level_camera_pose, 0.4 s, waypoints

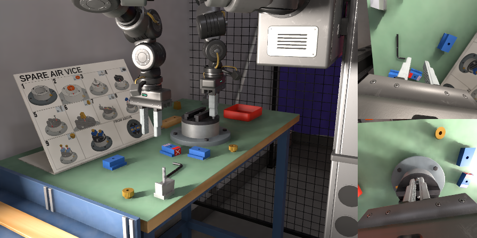R 112 329 1241, 0 100 0, -41 0 -91, 11. L -82 319 1010, -1 100 0, -83 -1 56, 32. Base. Camera 427, 0 27 96, 100 2 0
R528582560500600500459500409011 L479580503499600500417499556032 B500500500

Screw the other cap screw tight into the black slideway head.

R528583560500600500459500409000 L479580502
